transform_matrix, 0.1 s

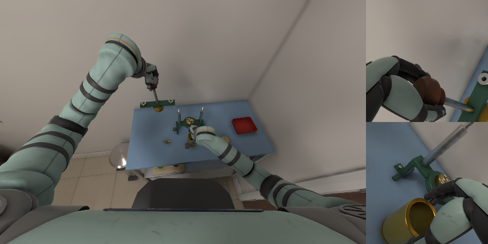R 404 -52 77, 0 0 -100, 97 25 0, 73, tips 13 -4 105, 20 82 105, 6 81 106. L 487 125 366, 10 6 -99, -97 23 -9, 28, tips 13 -18 105, 20 -59 105, 5 -58 105. Base. Camera 86 1 685, 57 0 -82, 1 -100 0
right matrix: -0.251 0.968 -0.001 0.404 0.968 0.251 -0.001 -0.052 -0.001 -0.001 -1.000 0.077; gripper: 0.073; thumb: 0.013 -0.004 0.105; index: 0.020 0.082 0.105; middle: 0.006 0.081 0.106
left matrix: -0.224 -0.969 0.102 0.487 -0.971 0.231 0.063 0.125 -0.085 -0.085 -0.993 0.366; gripper: 0.028; thumb: 0.013 -0.018 0.105; index: 0.020 -0.059 0.105; middle: 0.005 -0.058 0.105
base: 0.000 0.000 0.000

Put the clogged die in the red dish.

right matrix: -0.251 0.968 0.000 0.407 0.968 0.251 -0.001 -0.052 -0.001 -0.001 -1.000 0.095; gripper: 0.066; thumb: 0.013 0.000 0.105; index: 0.020 0.077 0.105; middle: 0.006 0.078 0.106
left matrix: -0.224 -0.969 0.104 0.486 -0.971 0.231 0.063 0.125 -0.085 -0.087 -0.993 0.369; gripper: 0.013; thumb: 0.013 -0.029 0.103; index: 0.020 -0.053 0.103; middle: 0.005 -0.054 0.103
